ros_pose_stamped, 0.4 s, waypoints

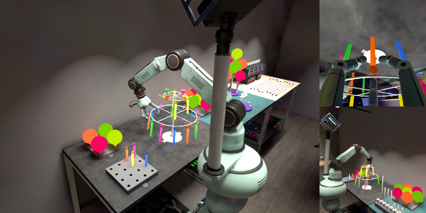R 514 35 939, -28 -25 -93, 21 -96 19, 54, tips 0 -24 147, 21 12 147, -49 28 147. Base. Camera -385 866 1579, 63 -65 -42, -70 -71 4
pose: {position: {x: 0.5143, y: 0.0351, z: 0.9390}, orientation: {x: 0.977, y: 0.090, z: -0.155, w: 0.112}}
gripper: {position: 0.0539}
thumb: {thumb_x: 0.0000, thumb_y: -0.0245, thumb_z: 0.1469}
index: {index_x: 0.0208, index_y: 0.0120, index_z: 0.1467}
middle: {middle_x: -0.0488, middle_y: 0.0283, middle_z: 0.1466}
base: {forward: 0.0000, left: 0.0000, turn_left: 0.000}

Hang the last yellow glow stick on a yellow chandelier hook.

pose: {position: {x: 0.5135, y: 0.0371, z: 0.9674}, orientation: {x: 0.976, y: 0.090, z: -0.160, w: 0.118}}
gripper: {position: 0.0538}
thumb: {thumb_x: 0.0000, thumb_y: -0.0240, thumb_z: 0.1465}
index: {index_x: 0.0213, index_y: 0.0126, index_z: 0.1467}
middle: {middle_x: -0.0485, middle_y: 0.0280, middle_z: 0.1467}
base: {forward: -0.0007, left: 0.0001, turn_left: 0.000}
